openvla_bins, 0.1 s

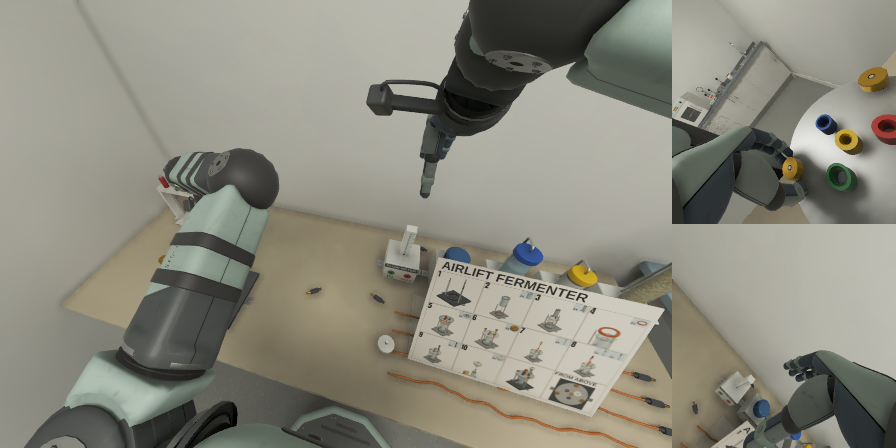R 133 -80 355, 0 68 73, 27 -70 66, 81, tips 13 -10 103, 18 89 104, 3 90 105, -11 90 102. L -314 118 603, 0 68 73, 25 -71 66, 34, tips 12 -16 104, 20 -63 106, 5 -63 105, -8 -34 54. Base. Camera 718, 0 -68 -73

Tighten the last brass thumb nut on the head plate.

128 128 128 128 128 128 255 128 128 128 128 128 128 128 128 128 128 128 128 128 128 128 128 108 106 109 128 128 128 128 128 128 128 128 128 128 128 128 128 128 128
